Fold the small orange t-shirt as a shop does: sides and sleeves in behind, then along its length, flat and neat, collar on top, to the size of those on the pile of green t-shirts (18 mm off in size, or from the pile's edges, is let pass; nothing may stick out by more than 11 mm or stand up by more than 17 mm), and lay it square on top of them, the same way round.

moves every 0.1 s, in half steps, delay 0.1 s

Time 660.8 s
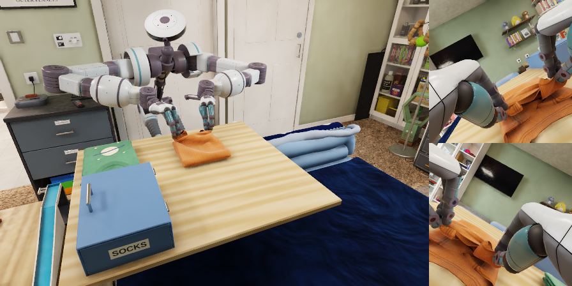C527 R450621508537579451540439432000t521548653i525565655m506560654e305573562 L485621521507579439482561577000t519451654i529435655m506438653e555594660

R509502476 L509502476e494502492 B487502500
R509500478 L509500478e494500492 B488502500
R509498482 L509498482e494498492 B489502500
R507500482 L507500484e496498494 B491502500
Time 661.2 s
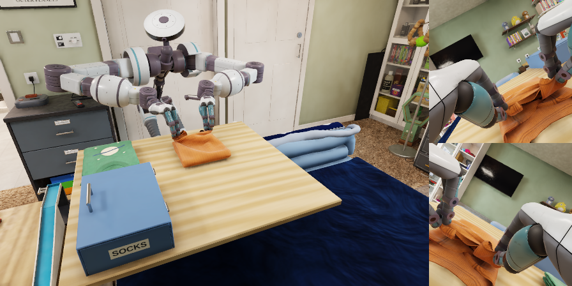C527 R450621508538579451540439432000t521548653i525565655m506560654e305573566 L484621521507579439482561577000t519451654i529435655m506438653e552593663

R505502484 L507502484 B492502500
R505500486 L505500486 B493501500
R505500488 L502500490 B494501500
R502498492 L502498492 B495501500
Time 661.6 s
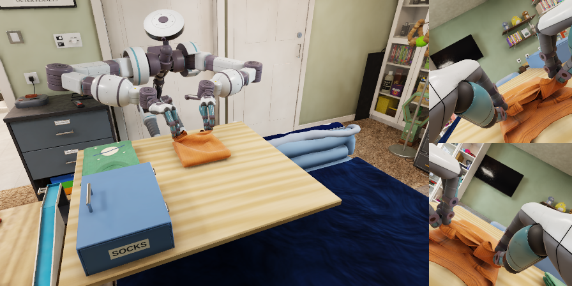C527 R450621508537579451540439432000t521548653i525565655m506560654e306573568 L485621522507579439482561577000t519451654i529435655m506438653e550593665

R502500496 L504500494
R502500496 L504502496 B498500500
hold
hold
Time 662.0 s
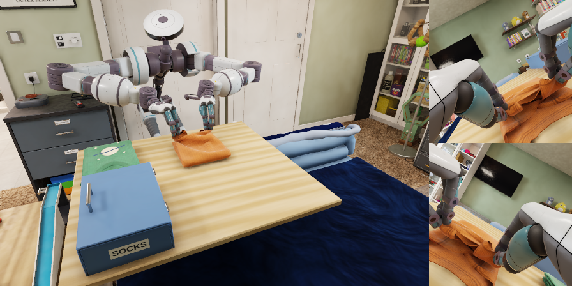C527 R450621508538579451540439432000t521548653i525565655m506560654e306572569 L485621522507579439482562577000t519451654i529435655m506438653e549593666

hold
hold
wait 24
R500502500498500500500 L500502502498500500500
R498506502496500498500 L500506504496500500500
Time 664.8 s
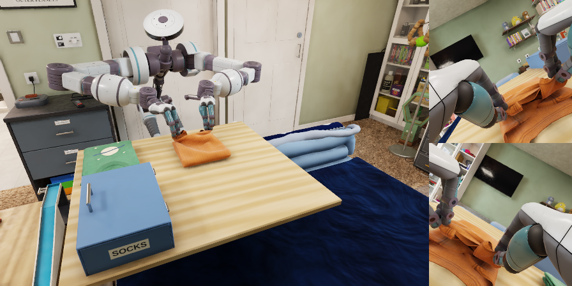C527 R450621508538579451540439432000t521548653i525565655m506560654e306572569 L484621522507579439482562577000t520451654i529435655m506438653e549593666

R498512504494500496500 L500512506494500498500
R498514504492500496500 L500512506492500498500
R498516504492500496500 L498512508490500498500
R498514504492500496500 L498514508490500498500
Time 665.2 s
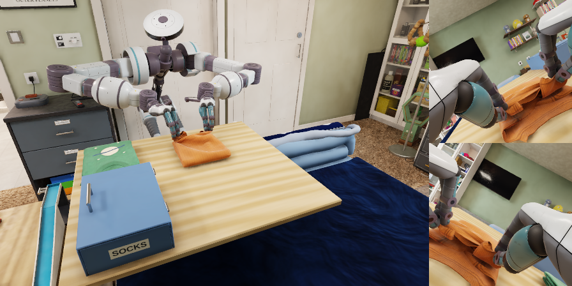C527 R450623508539576448539435435000t521548653i525565655m506560654e305575570 L484623523508576436483565574000t520451654i529435655m506438653e549597667

R496514504492500496500 L498514508490500498500
R496512504492500496500 L500512508490500500500
R498512504492500496500 L500512506492500500500
R500508502494500496500 L502510504494500498500
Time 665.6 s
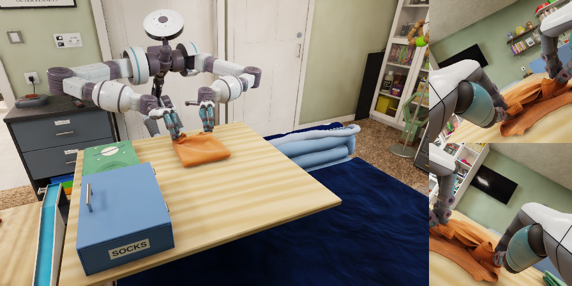C527 R449625509541572444537430438000t521547653i525565655m506560654e305578570 L484625524509571430484570570000t520451653i529435655m506438653e549603669

R500504500
hold
hold
hold
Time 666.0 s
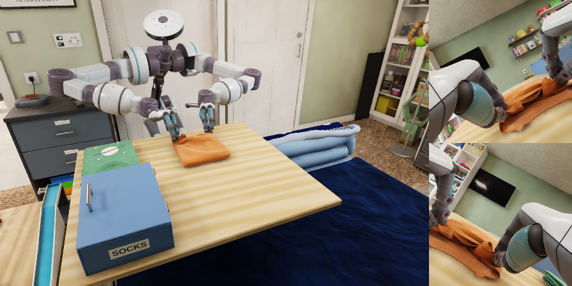C527 R449626509543569442535428440000t521547653i525565655m506560654e304580570 L484626525509569428485572568000t520451653i529435655m506438653e550606670

hold
R498502504504500502500t503525490i503482493m500493496 L498502504504500502500t505473489i500520492m500504498e502488500
R496504506508498504500t501510495i504495497m500505498 L498504506508500504500t503489495i501503498m500494500e504482500
R496504508512498507500t500491499i503514500m500519500 L498502508514502505500t502511500i500487500m500487501
R496504508516498511500t500483500i503520500m500525501 L498504510520502503500t501521500i498481500m500483501
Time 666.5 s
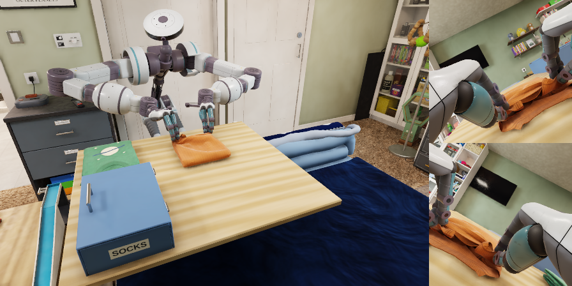C527 R449627510542571444537430439000t522547653i527565655m505561654e304579570 L484627525508571430484570569000t520449653i532436656m506436653e550604670

R496498506519500513500t500480501i502521500m500520501 L500498508524502503500t502524501i498481500m500484501
R496498506521500513500t500488501i501511500 L498498506524502505500t500513500i499488499m500488501
R498496506521498513500t500497500i500503500m500503500 L498496506524502505500t500504500i500495499e499444488
R498498504521498513500 L500498506526502505500
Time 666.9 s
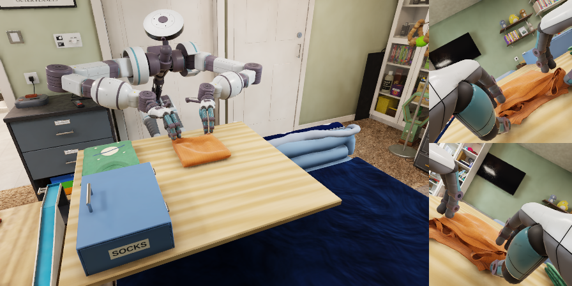C527 R448628512536581454542442431036t522530653i530586655m506586654e304574570 L484628527505581442483558579034t521471653i529415655m506417654e550596669

R496494504521498513500i500499500 L500494504526502505500t500499500
R496494506521500515500 L500496504526502505500
R496494506521500515500 L498494506526500505500i500501500
R498494504521498513500 L500492506524500505500
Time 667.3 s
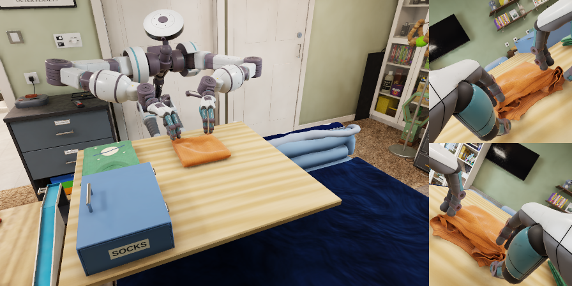C527 R446627513528590468548458423036t522530653i530586655m505586654e306566570 L483628529501590457482542589036t522470653i530414654m506414654e550585667

R498494502521498513500e512474499 L498492504524502505500
R498494502519498513500 L500494502522502505500
R500496502514500509500 L500494500518502503500
R500496500510500506500 L500496500512502503500e494478494
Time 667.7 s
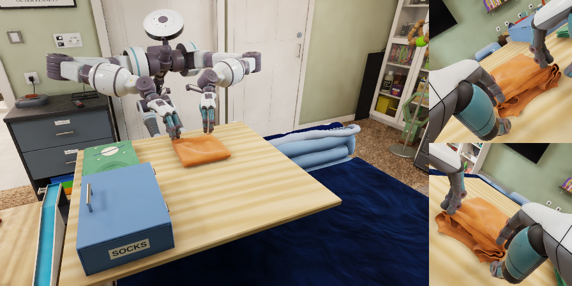C527 R445627515520596482552474419035t522530653i530586655m505586654e309560570 L483626531497596473481526595035t522470653i530415654m506414654e548578664

R500498500
R500498500
hold
hold
hold
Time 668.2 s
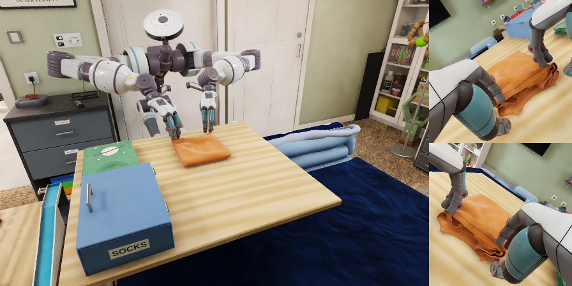C527 R446626515517598486553479418035t522530653i530586655m505586654e310558570 L483626531496598478482521596035t522470653i530415654m506414654e547575663

R500498498 L500498496502500500500
R502494494502500502500 L502494492
R506488490504500502500 L501488486504500500500
R509484486506498504500 L503484482506500500500
R511482484508498504500 L501482478508500500500
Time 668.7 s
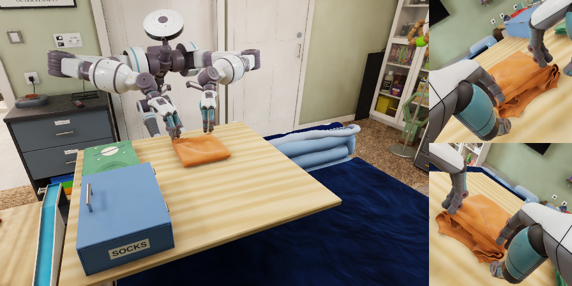C527 R446625514516598488553481418035t522530653i530586655m505586654e311557569 L483625530496598480482519597035t522470653i530415654m506414654e546574662

R511484480508498504500 L501484474510502500500
R513490481508500504500 L503488472510502500500
R515494479508500504500 L505492472508502500500
R515496477508498504500 L505496470508502500500e477490475
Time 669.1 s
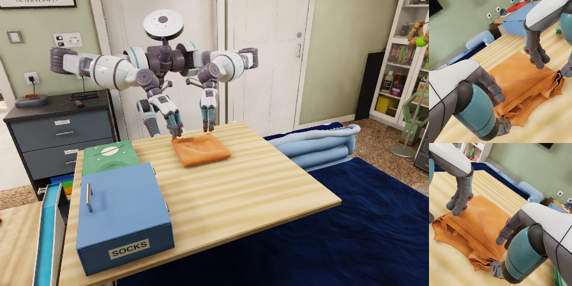C527 R448622510513599494555487417035t522530653i530586655m505586654e316554568 L483622525495599487483512598035t522470653i530415654m506414654e542571656

R517498475506496504500 L508500466508502500500e475494473
R515502471506496506500 L508502464506502500500e475498473
R515506471506498506500 L508504464506502502500
R515504475506498504500 L510504466508502502500
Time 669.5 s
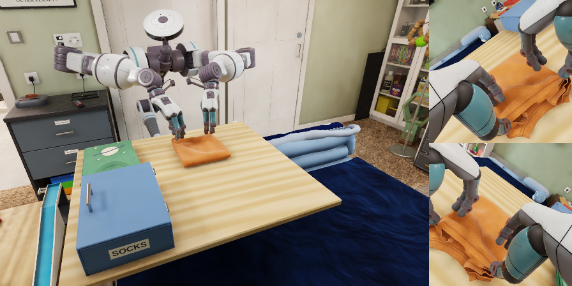C527 R451621505509600499557494418035t522530653i530586655m505586654e323552566 L485621518495600493484506599035t522470653i530415654m506414654e536570651

R513506481506498504500 L507506470508502500500
R509510486506498502500 L505508480506502500500
R504516492 L503512488
R500524496500500500500 L504522494
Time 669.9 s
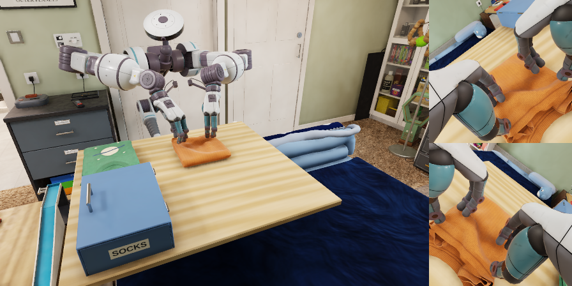C527 R454623501506600504558500419035t522530653i530586655m505586654e329552564 L486623512493600499486500599035t522470653i530415654m506414654e531572645

R500530498 L502528498
R500526500 L500528500
R500518500t500501500i500498500 L500520498
Rt500505499i500496499m500498499
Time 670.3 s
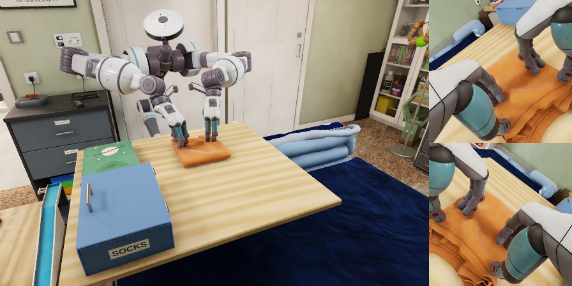C527 R454628501506600504558500419035t522530653i530586655m505586654e330554564 L487628512493600499486500599035t522470653i530415654m506414654e531575645

R500502500i500496499 L500502500
Rm500498500 Li500499500
Rt500501500i500499500
Rt500499501
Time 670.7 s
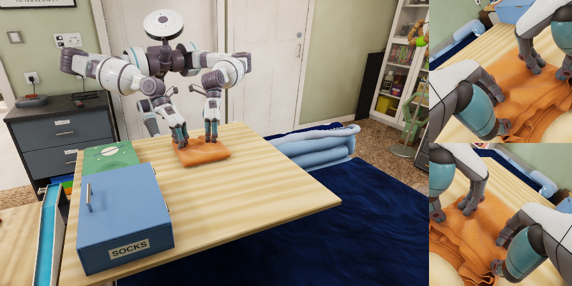C527 R454629501506600504558500419028t522534652i530582654m506584654e330554564 L487629511493600499486500599035t522470653i530415654m506414654e531575645

Rt500498501i500501500
R500502500 L500502500t500498500i500501500
Lt500495500i500503500m500502500
L500504500t500494499
R500502500 Li500503500
Rt500499500 L500504500t500498500m500502500
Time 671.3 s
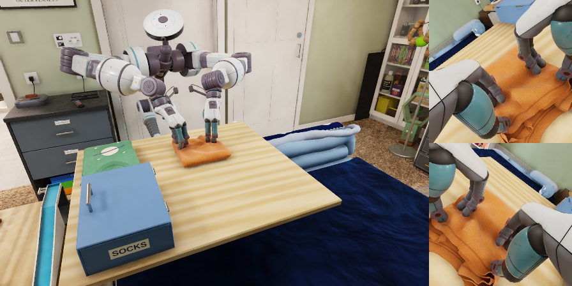C527 R454629500506600504558500419030t522533653i530583654m506584654e330554564 L487629511493600499486500599028t522465652i530417654m506416654e531576645

R500504500 Lt500501501m500501500
hold
L500502500m500501500
hold
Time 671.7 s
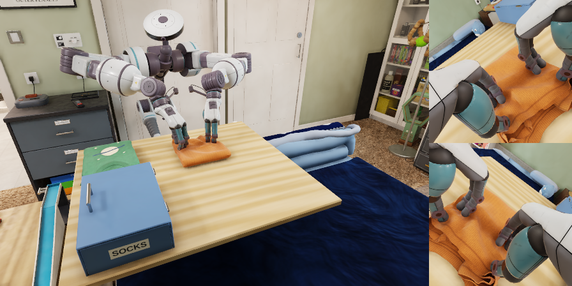C527 R454630500506600504558500419031t522532653i530583654m506584654e330554564 L487629511493600499486500599027t522465653i530419654m506417654e531576645

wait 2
R500502500 L500502500
hold
L500504500t500501500
R500502500
hold
R500504500
hold
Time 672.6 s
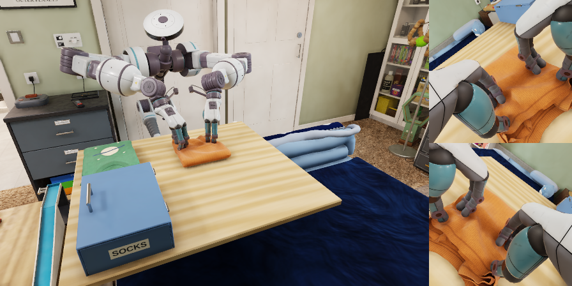C527 R454630501506600504558500419031t522532653i530583654m506584654e330554564 L487630512493600499486500599027t521466653i530419654m506418654e531576645

R500502502 L500502502
R500502504 L498502504
R498502508 L496502508
R493502514 L493502514
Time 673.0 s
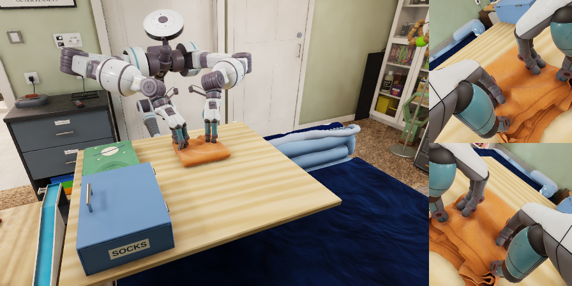C527 R454630501506600504558500419031t522532653i530583654m506584654e330554564 L486630512493600499486500599027t521466653i530419654m506418654e531576645

R491502518 L493502518
R493502520 L493502520
R493500520 L493502520
R493502520 L491502520
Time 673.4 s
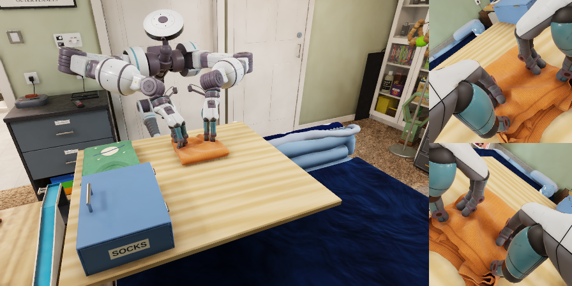C527 R453630505506600504558499419031t522532653i530583654m506584654e327554564 L485630516493600498486501599027t521465653i530419654m506418654e533576647

R491502520 L491502522502500500500
R491502520 L491502522
R493502522 L491502520
R493502520 L493502520
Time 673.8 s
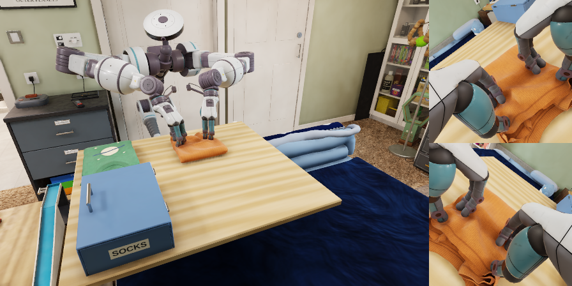C527 R451630509506600504558499419031t522532653i530583654m506584654e324553565 L483630520494600499486500599027t521465653i530419654m506418654e536576649

R493502520 L493502520
R491502518 L493502518
R493502516 L493502516
R495502512 L495502512
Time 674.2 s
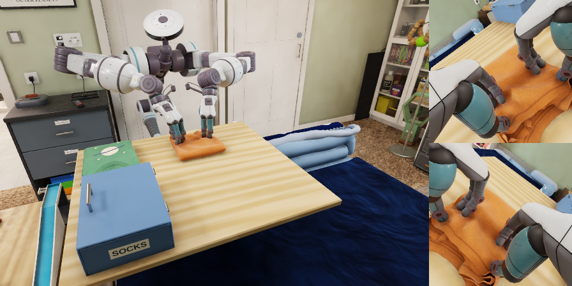C527 R449630513506600504558499419031t522532653i530583654m506584654e322553566 L482630524494600499486500599027t521465653i530419654m506418654e538576651

R498502506 L496502506
L498502502
R500502500
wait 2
R500502502 L500502500
R498502504 L498502504
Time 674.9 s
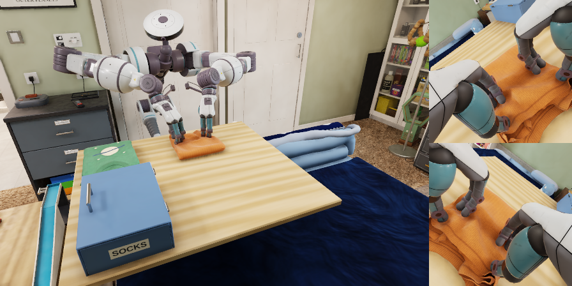C527 R449630514506600504558500419031t522532653i530583654m506584654e321553567 L481630525494600499486500599027t521465653i530419654m506418654e538576652

R496502508 L496502508
R495502514 L495502514
R493502518 L493502518
R491500520 L493502522
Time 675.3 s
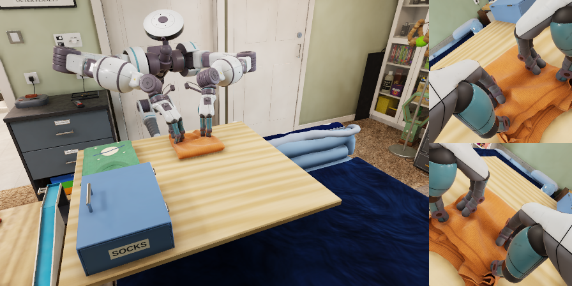C527 R448630516506600504558500419031t522532653i530583654m506584654e320553567 L480630527494600499486500599027t521465653i530419654m506418654e539576653

R491500522i500500501 L491502522
R491502522 L491502522
R491502522 L491502522
R491502522 L491502524
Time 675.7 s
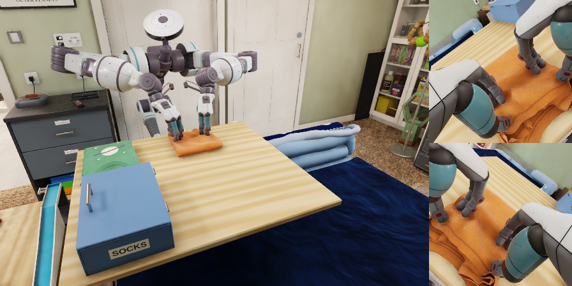C527 R446630521506600504558499419031t522532653i530583655m506584654e317553568 L479630531494600499486500599027t521465653i530419654m506418654e541576655

R491502524 L491502524
R491502522 L491502524
R491502522 L491502522
R493502522 L491502522
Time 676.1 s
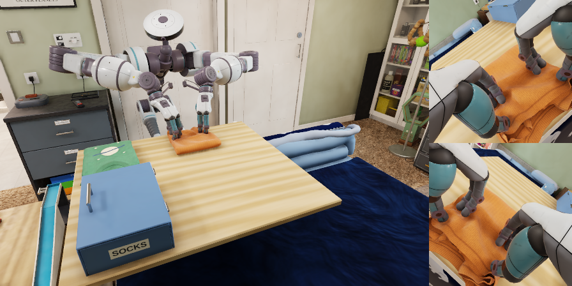C527 R444630525506600504558499419031t522532653i530583655m506584654e314552570 L477630536494600499486500599027t521465653i530419654m506418654e543576658

R493502522 L491502524
R491500522 L491502524
R491500522 L491500522
R491502520 L491502520
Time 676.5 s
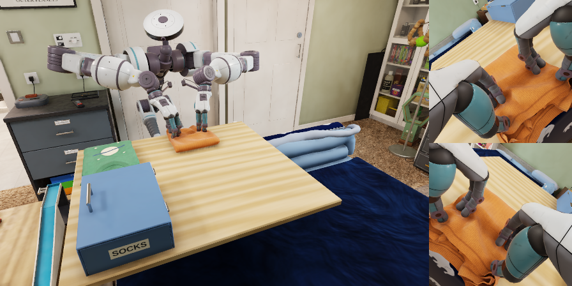C527 R442630530506600504558499419031t522532653i530583655m506584654e311552571 L475630541494600499486500599027t521465653i530419654m506418654e545576660

R493502514 L493502516
R496502510 L496502510
R500502506 L498500506
R500502502
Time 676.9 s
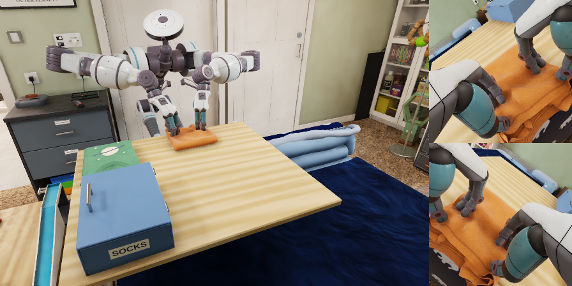C527 R441630533506600504558500419031t522532653i530583655m506584654e309553572 L473630544494600499486500599027t521466653i530419654m506418654e546576661

hold
hold
hold
R500492502 L500494500498500500500
R500484502498500498500 L500486502
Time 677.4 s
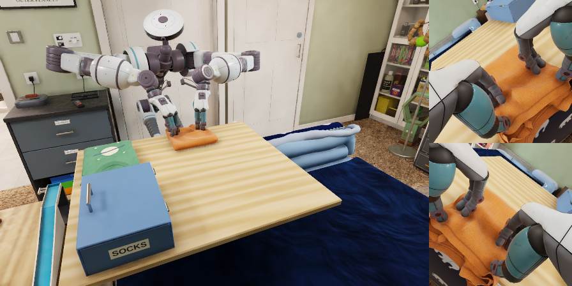C527 R441630534506600504558500419031t522532653i530583655m506584654e309553572 L473630545494600499486500599027t521466653i530419654m506418654e546576662

R500476502496500498500 L500478504496502500500
R498474504496500498500 L498474504494502500500
R498476504496500498500 L500476504494500500500
R498480504496500498500t500498501i500503500m500502501 L500480502496500500500t500502500i500497500m500498500
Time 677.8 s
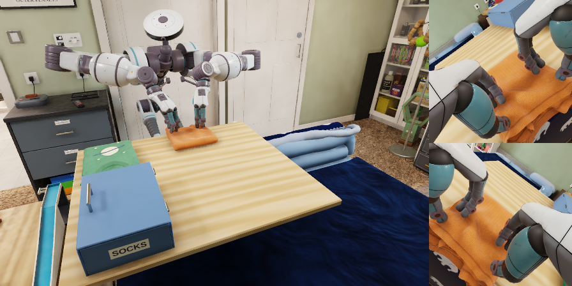C527 R441625534507600501558497419031t522532653i530583655m506584654e308551573 L473625545494600495487504599027t521466653i530419654m506418654e547575663

R500488500498500498500 L500488500t500504500i500496500m500496500
R500496500i500502500 Lm500497500
hold
R500500500
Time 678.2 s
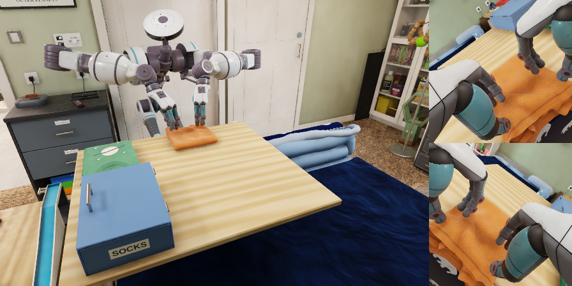C527 R441623534509600500558495419035t521530654i530586655m505586655e307551573 L473623545494600494487505599034t521469653i530415654m506414654e547574664

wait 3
L500500500
hold
hold
R500498502498500498500 L500498504498500500500t500502500i500498500m500498500
R498498506494500496500t500496500i500504500m500504500 L498498508494500500500t500505500i500494500m500494500
R493496514490502494500t500493500i500507500m500507500 L497496514488498497500t500509500i500491500m500491500
